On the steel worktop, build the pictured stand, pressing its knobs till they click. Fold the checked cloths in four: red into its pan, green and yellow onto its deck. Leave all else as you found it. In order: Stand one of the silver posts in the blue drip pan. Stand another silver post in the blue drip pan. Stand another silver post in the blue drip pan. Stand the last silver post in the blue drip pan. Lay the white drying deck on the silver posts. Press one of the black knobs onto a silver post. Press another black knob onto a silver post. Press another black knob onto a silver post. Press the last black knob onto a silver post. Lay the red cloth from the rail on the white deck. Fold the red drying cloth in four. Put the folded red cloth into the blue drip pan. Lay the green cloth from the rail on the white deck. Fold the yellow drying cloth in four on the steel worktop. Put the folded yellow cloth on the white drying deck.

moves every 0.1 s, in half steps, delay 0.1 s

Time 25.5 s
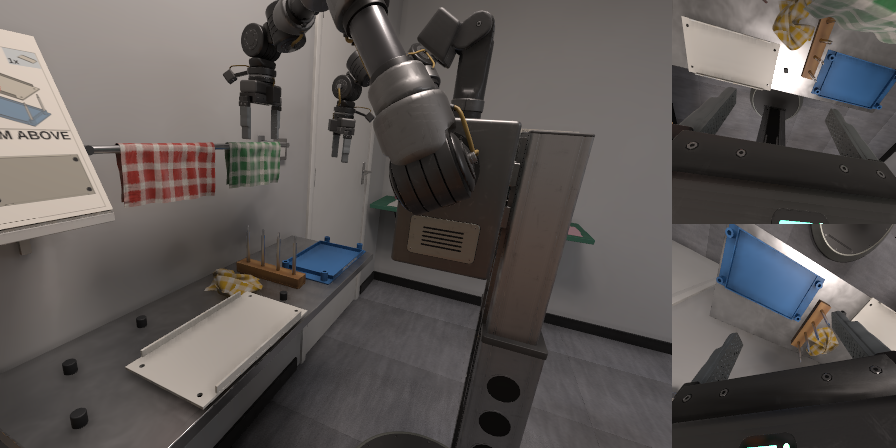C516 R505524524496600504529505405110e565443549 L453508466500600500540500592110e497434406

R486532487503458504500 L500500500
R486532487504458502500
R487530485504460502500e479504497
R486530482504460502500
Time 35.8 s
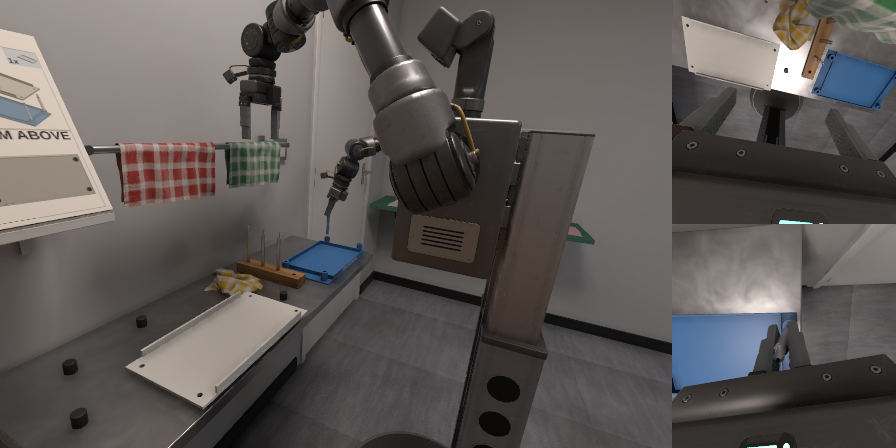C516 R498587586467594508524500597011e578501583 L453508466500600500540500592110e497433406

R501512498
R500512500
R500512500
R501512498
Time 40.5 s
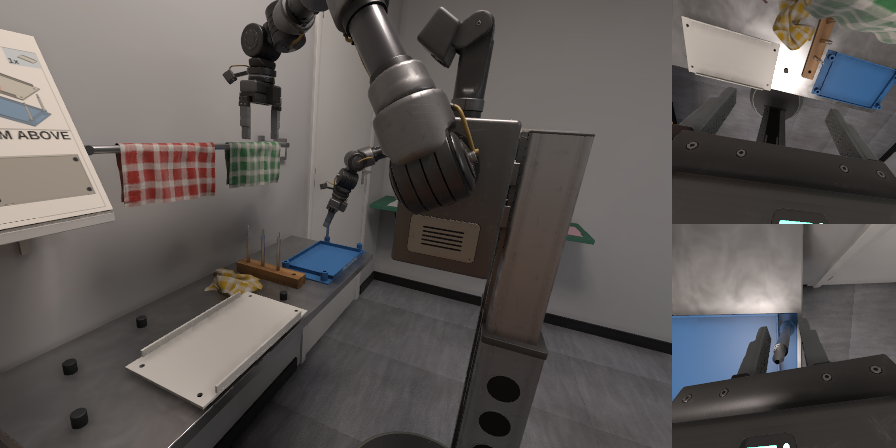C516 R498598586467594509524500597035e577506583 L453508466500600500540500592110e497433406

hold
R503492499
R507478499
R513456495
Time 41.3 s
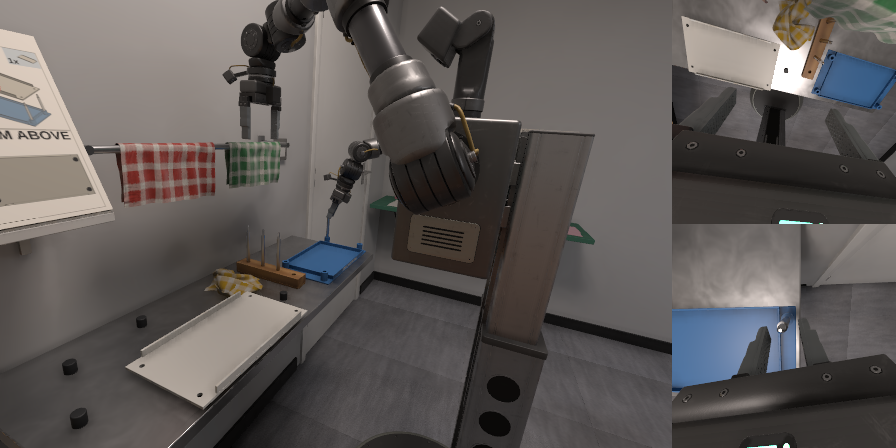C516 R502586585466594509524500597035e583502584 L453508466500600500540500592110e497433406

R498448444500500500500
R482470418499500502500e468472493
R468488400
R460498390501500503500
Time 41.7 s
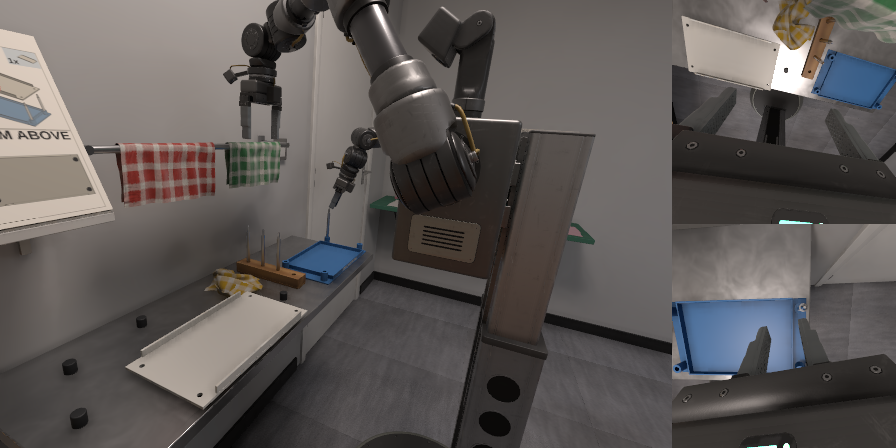C516 R502575575465593509525500597035e584497583 L454508466500600500540500592110e497433406

R457500386501500503500
R457498386500500504500
R459498387500500504500e399474469
R460498385500500504500e391470459
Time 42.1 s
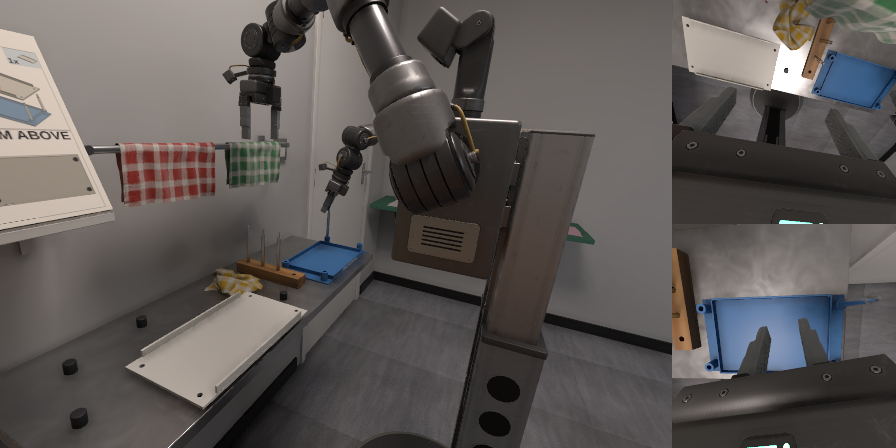C516 R494575553464593510525500597035e567493580 L453508465500600500540500592110e497433406

R460500385500500504500e386470447
R458500384
R457500386501498503500
R458502393501498503500
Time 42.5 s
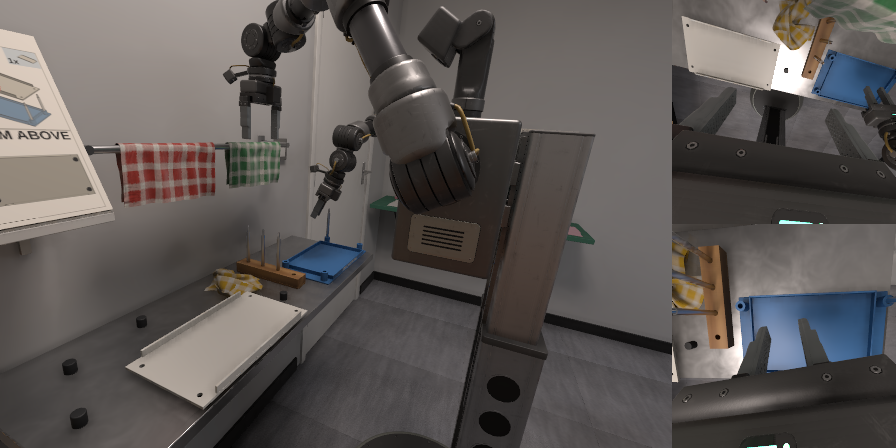C516 R486575531461592510525500597035e545487570 L453508466500600500540500592110e497433406

R455506399
R451510408499500502500e411494417
R449514413
R448518419
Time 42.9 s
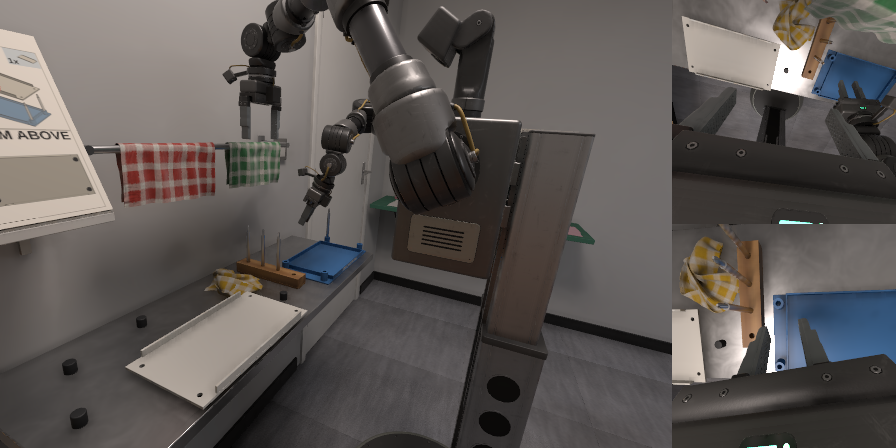C516 R477576511460591510524500597035e524485554 L453508465500600500540500592110e497433406

R451524427
R456530448
R464538469
R471548491
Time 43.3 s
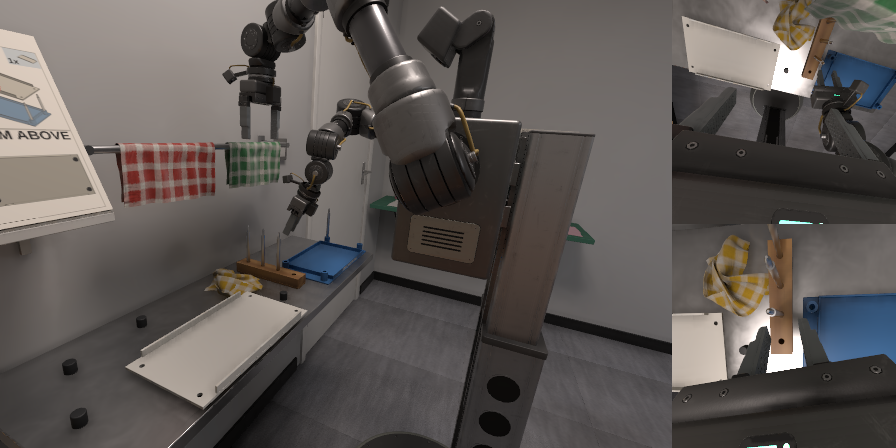C516 R467580496460591510524500597035e512489540 L453508465500600500540500592110e497433406

R473554500
R475554506
R477552507
R481544507
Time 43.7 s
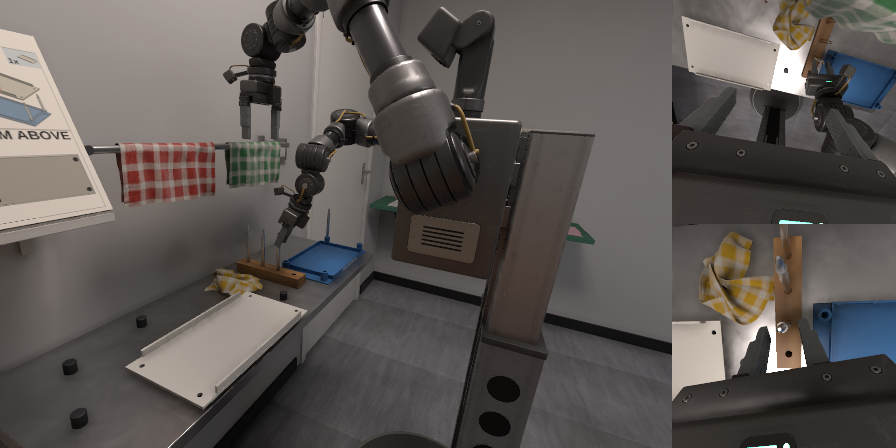C516 R462590495460591510524500597035e508498538 L453508466500600500540500592110e497433406

R487530505e494520495
R492516503
R497506501
hold
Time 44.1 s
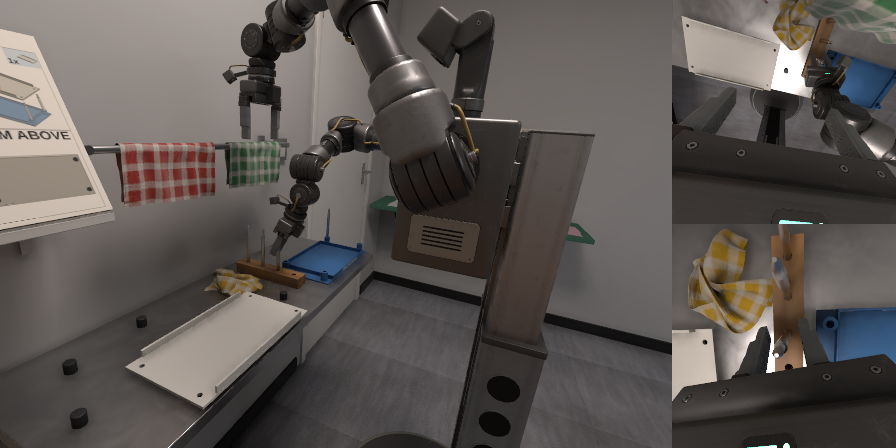C516 R459597496460591510524500597035e507503538 L453508466500600500540500592110e497433406

hold
R501500498500500500465
hold
hold
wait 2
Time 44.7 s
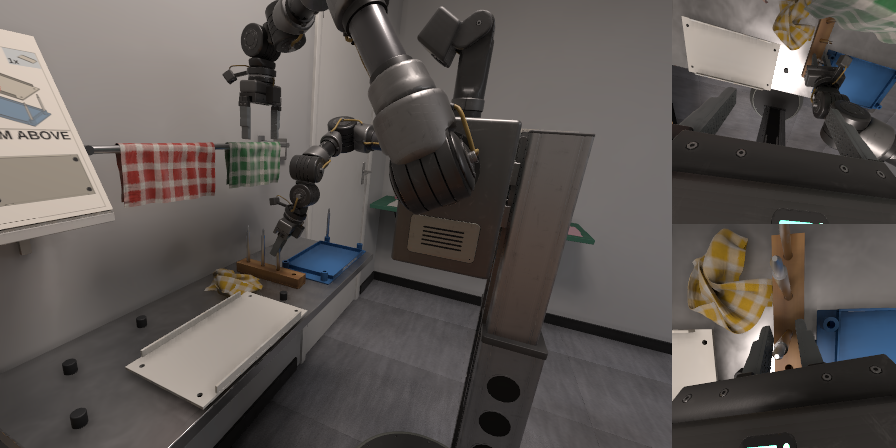C516 R459597496459591510524500597021e507503538 L453508465500600500540500592110e497433406

hold
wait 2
R500492500
R500484500
R500472500
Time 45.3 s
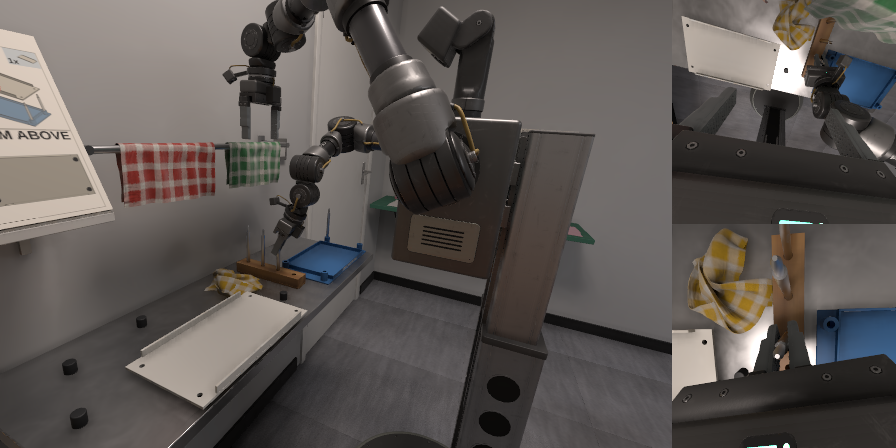C516 R459597496460591510524500597011e507503538 L453508465500600500540500592110e497433406

R502462501
R503456504
R508454506
R523458518
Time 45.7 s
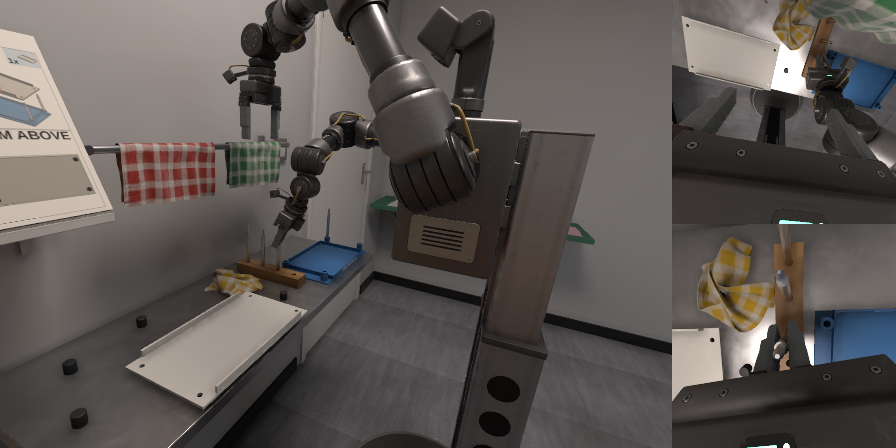C516 R459591496459591510524500597011e508498538 L453508465500600500540500592110e497433406

R539466534
R561476554
R573482564
R581484572e569482573
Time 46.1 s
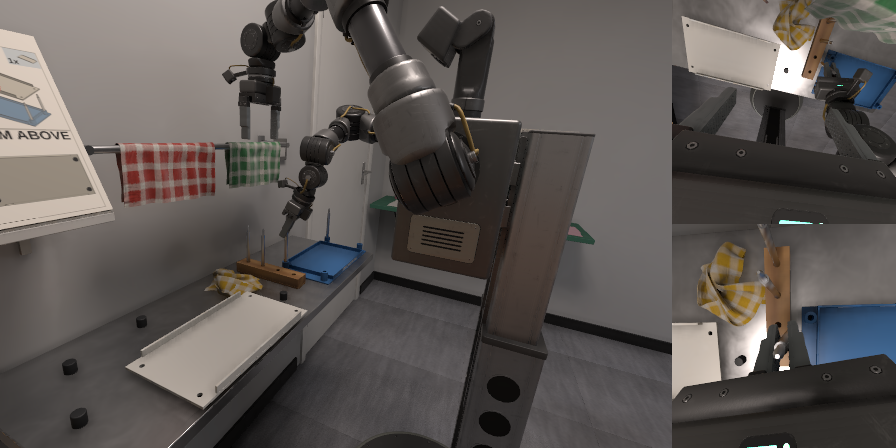C516 R466584502459591510524500597011e514492545 L453508465500600500540500592110e497433406

R580488574e574484571
R579494576e584490574
R576498577
R576500581
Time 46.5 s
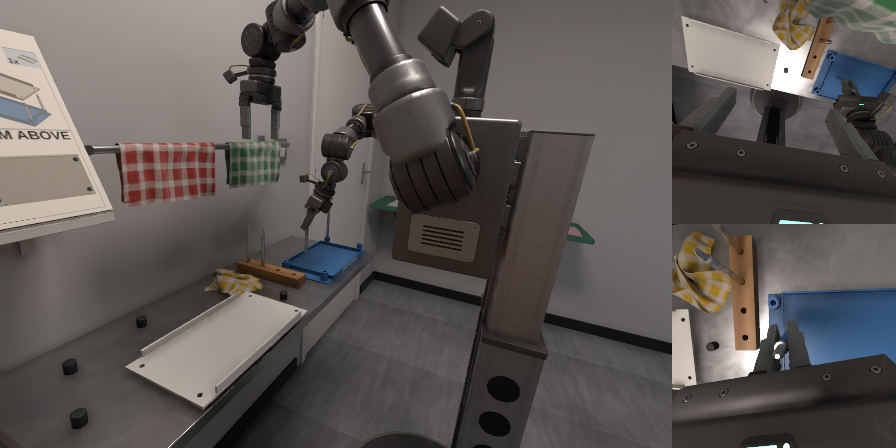C516 R481581517459591510524500597011e529490560 L453508466500600500540500592110e497433406

R575502580
R576504581
R575502580
R575500580
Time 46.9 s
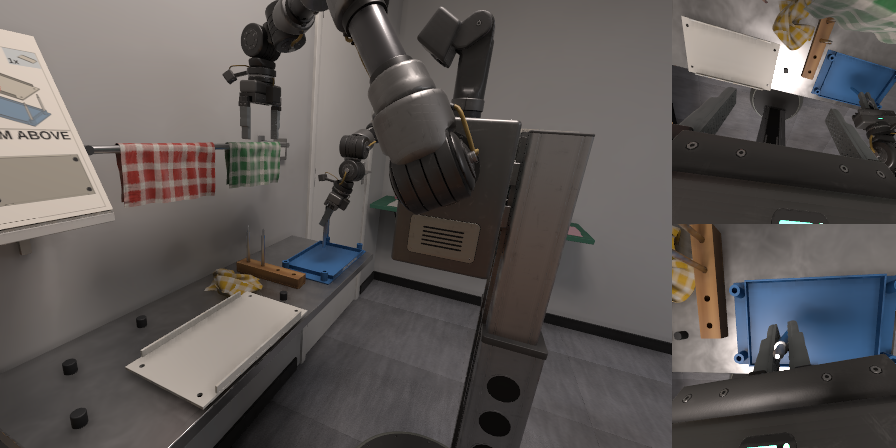C516 R496581533459591510524500597011e551493574 L453508466500600500540500592110e497433406

R573500579e644524538
R575502580
R575502580
R574502582
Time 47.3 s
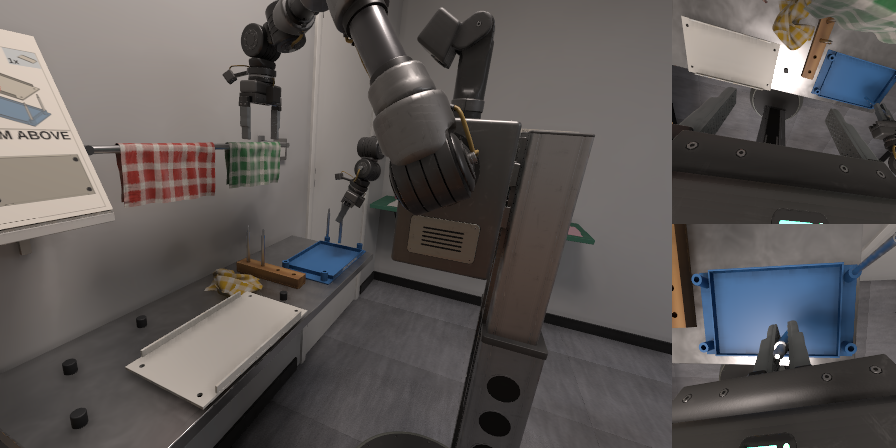C516 R511582549459591510524500597011e580499583 L453508466500600500540500592110e497434406

R573502579
R569506573
R558510563
R540520546
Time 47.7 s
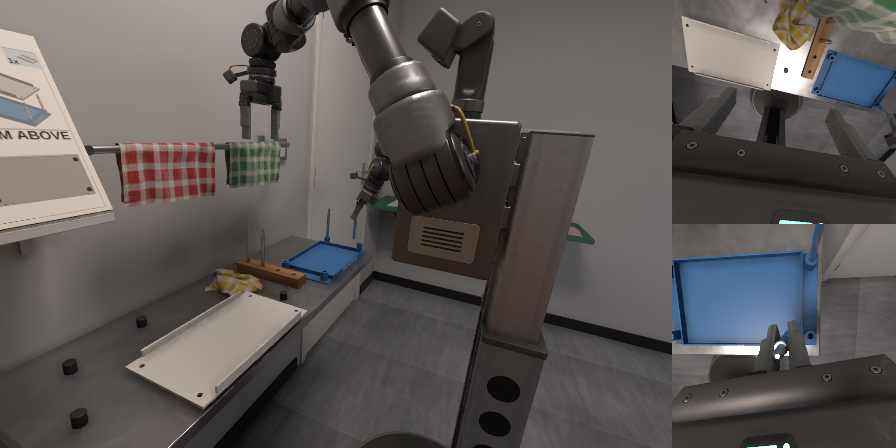C516 R525582564459591509524501597011e608508582 L453508466500600500540500592110e497434406

R523528526
R508528511
R502520501
R501510498
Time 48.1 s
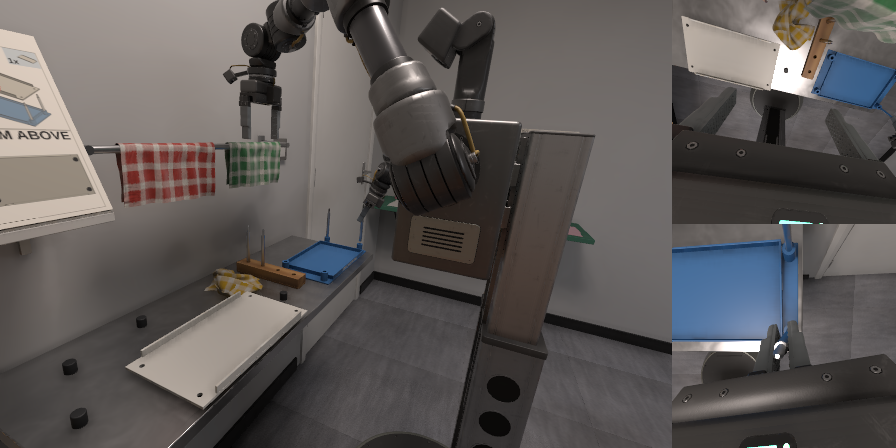C516 R531587571459591510524500597011e617512580 L453508466500600500540500592110e497434406

hold
hold
hold
hold
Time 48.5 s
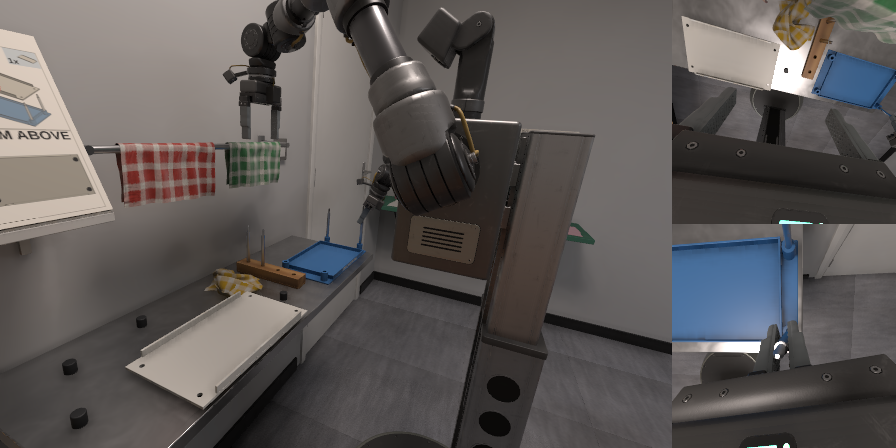C516 R531588571459591510524500597011e617513580 L453508466500600500540500592110e497434406

R498500499
R498502499
R498506499
R500508500
R501510498
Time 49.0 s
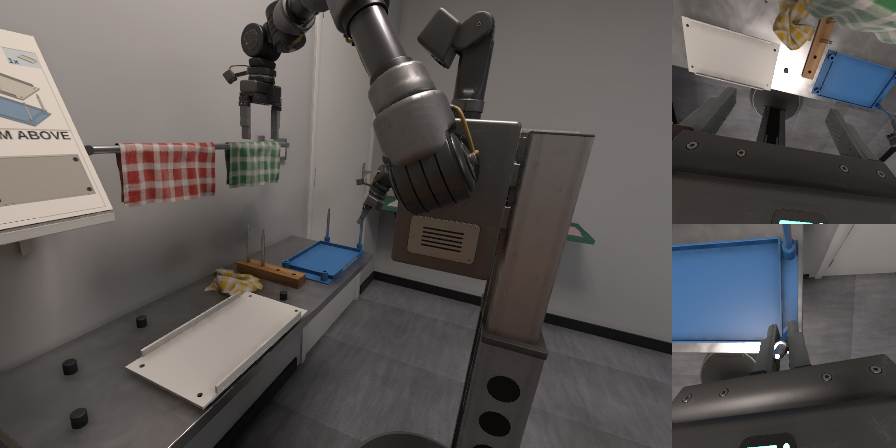C516 R531589571459591510524500597011e616513580 L453508466500600500540500592110e497434406

R501510498
R500512500
R500510500
R500510500
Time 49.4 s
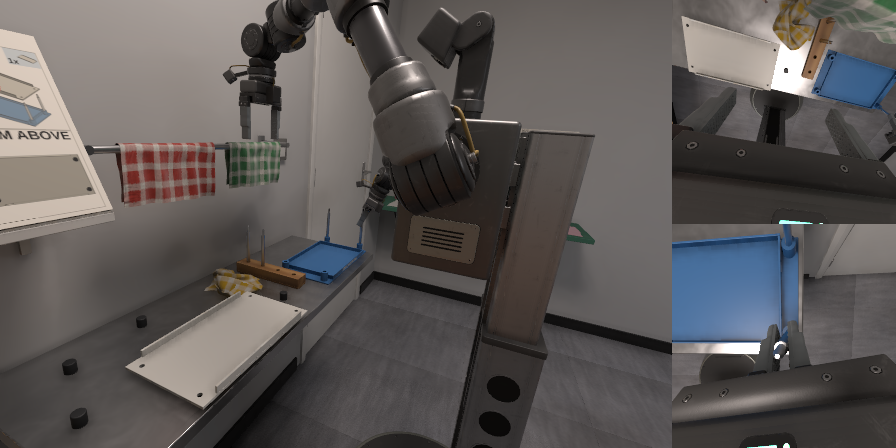C516 R531591571459591510524500597011e616513580 L453508466500600500540500592110e497434406

R500510500
R500512500
R500510500
R501510498
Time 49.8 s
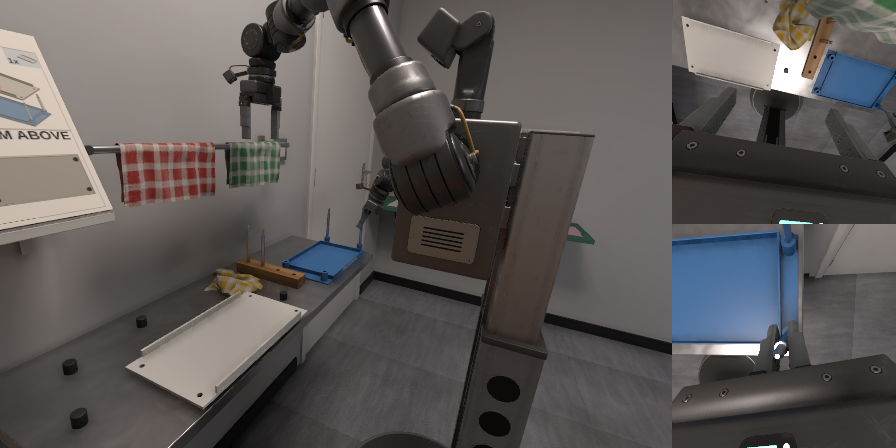C516 R531594571459591510524500597011e616513580 L453508466500600500540500592110e497434406

R501510498
R500512500
R500510500
R500510500
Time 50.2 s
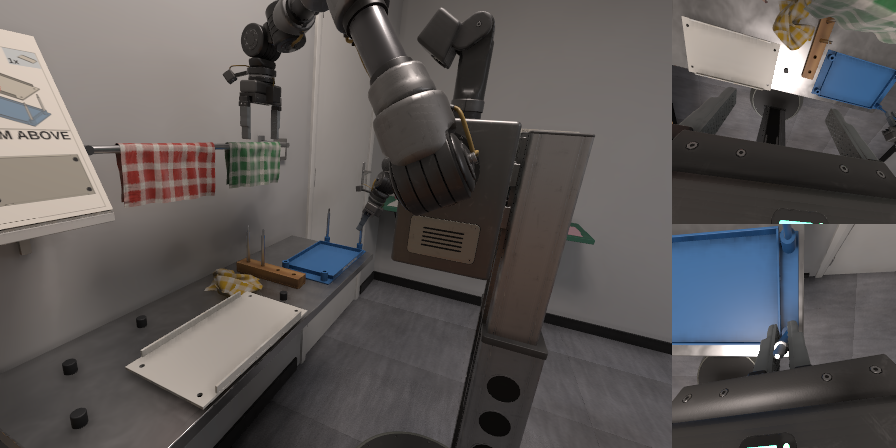C516 R531596571459591510524500597011e615513580 L453508466500600500540500592110e497434406

R501510498
R500512500
R500514500
R500518500
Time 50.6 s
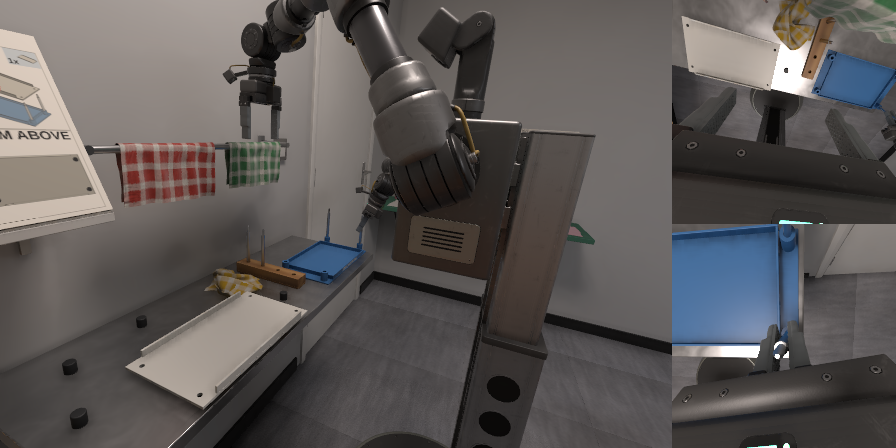C516 R531597571459591510524500597011e615513580 L454508465500600500540500592110e497434406

R499502502
hold
R499502502
hold
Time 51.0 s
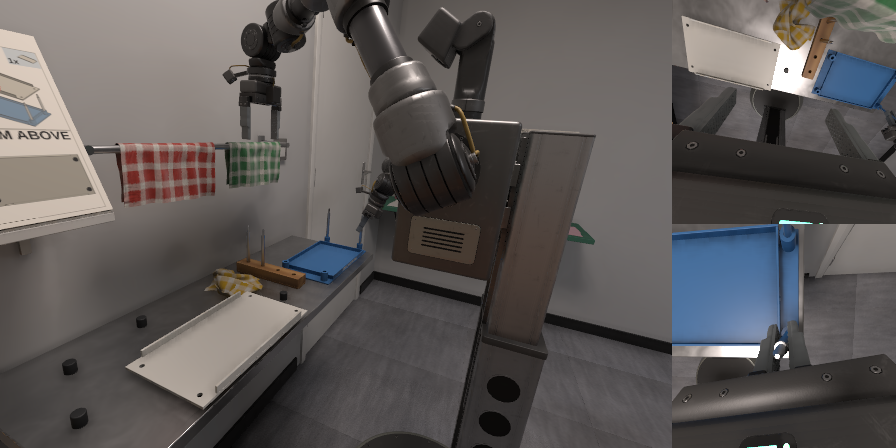C516 R531597571459591510524500597011e615514580 L453508465500600500540500592110e497434406

hold
hold
R500502500500500500524
hold
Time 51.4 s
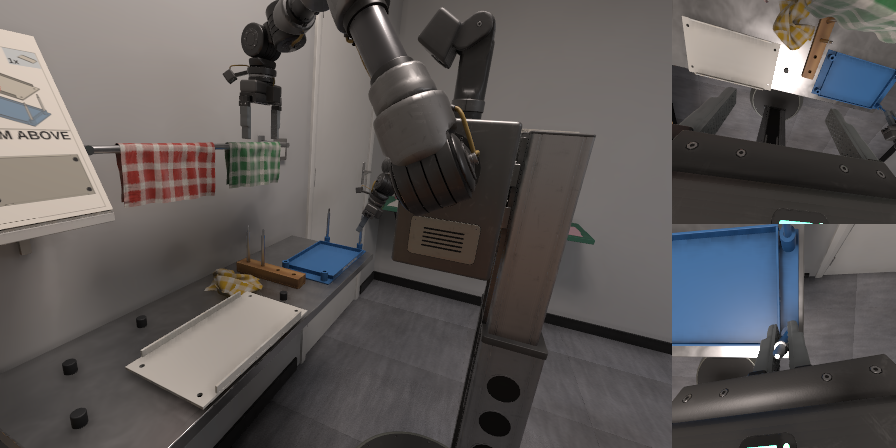C516 R531597571459591510524500597011e615514580 L453508465500600500540500592110e497434406

hold
hold
hold
hold
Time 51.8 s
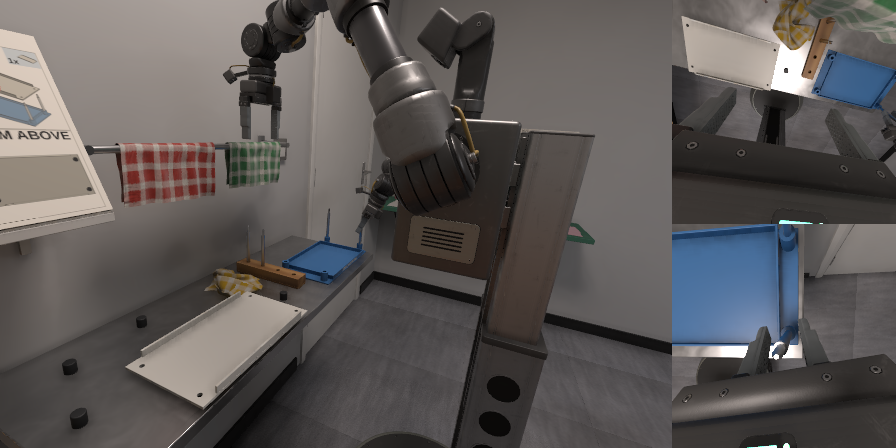C516 R531597571459591510524500597035e615514580 L453508466500600500540500592110e497434406

hold
hold
R500486500
R500470500
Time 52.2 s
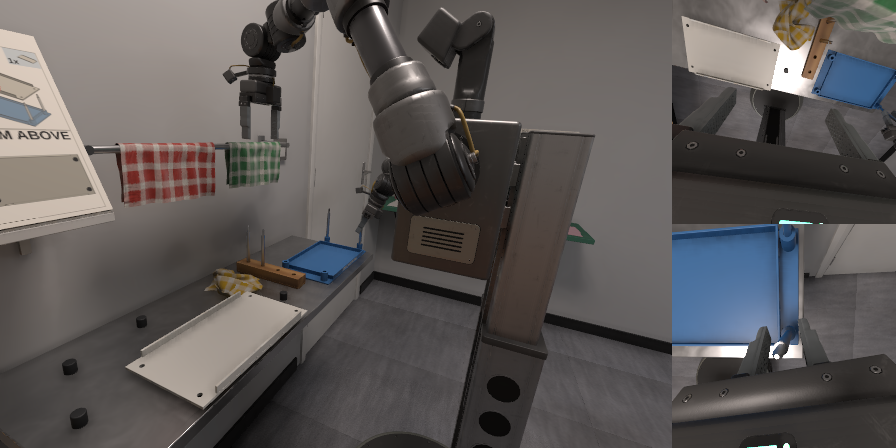C516 R531597571459591510524500597035e615514580 L453508466500600500540500592110e497434406

R501442498
R499424497
R495412496
R487416489500500500500
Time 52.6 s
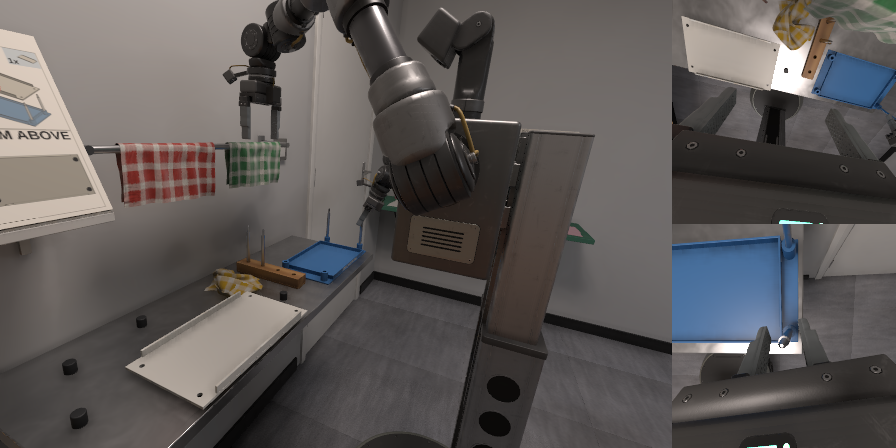C516 R531587570459591510524500597035e617513580 L453508466500600500540500592110e497434406

R469432472501500503500
R450454452500498504500
R430476433502496505500e405456519
R417488423501496507500e384454515
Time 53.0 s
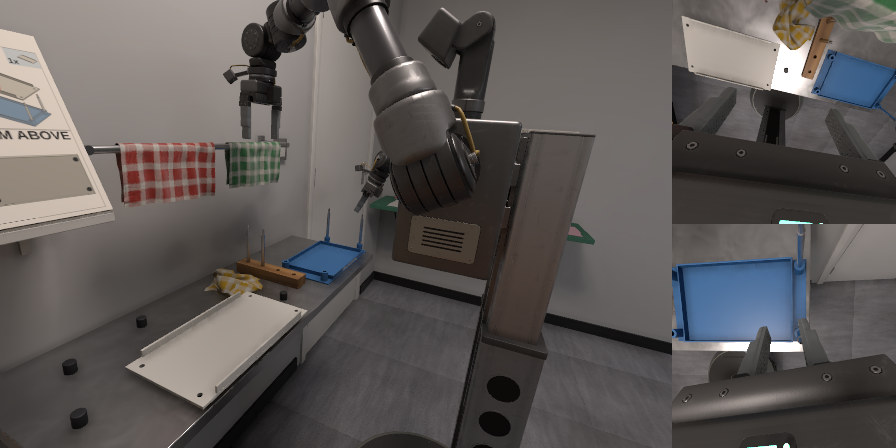C516 R526574566457590510524500597035e611508581 L454508466500600500540500592110e497434406

R412494416502496510500e370452508
R413498414502496510500
R413496414502494510500
R413496414502494510500
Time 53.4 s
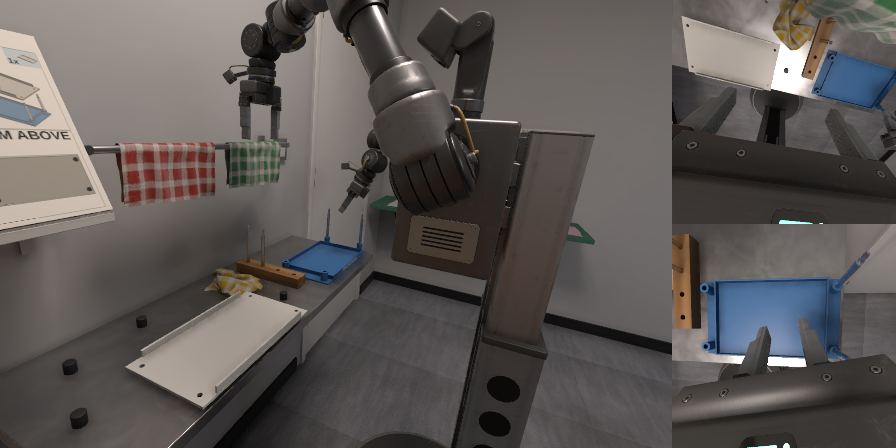C516 R509572550452587510521500598035e586499583 L453508466500600500540500592110e497434406

R413496414502496510500
R412496416500496509500e359474452
R414498416501496507500e369476446
R416502420501496507500e378486439
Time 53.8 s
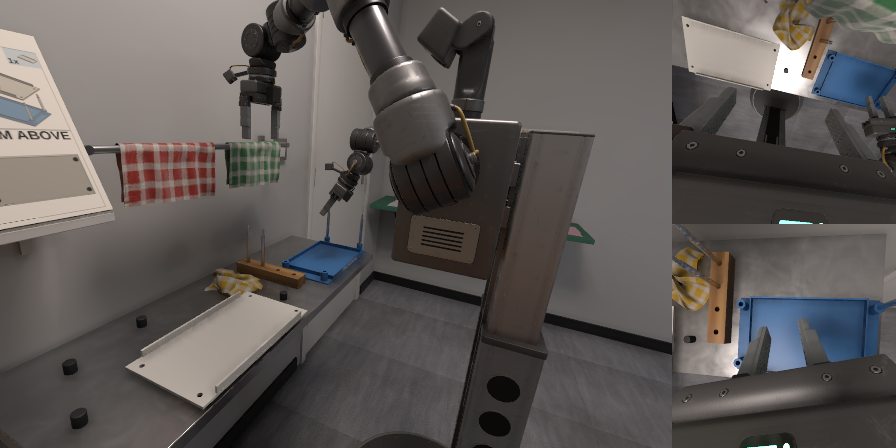C516 R492572533447584510518500598035e557494577 L453508466500600500540500592110e497434406

R422510423e388496437
R426518429500498504500e401504437
R428524432
R429528435
